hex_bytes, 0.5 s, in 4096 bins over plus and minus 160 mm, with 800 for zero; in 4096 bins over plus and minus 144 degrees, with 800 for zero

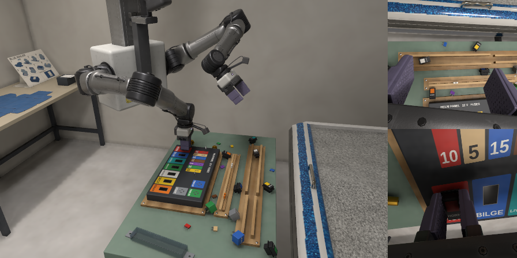R -52 653 1162, 0 100 0, -24 0 -97, 20. L 179 388 1087, 64 71 -29, -41 0 -91, 94. Base. Camera 705, -1 44 90, 100 2 0

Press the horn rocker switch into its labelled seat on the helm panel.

7EB8028C4800800800FFF800800800800800800000800800800
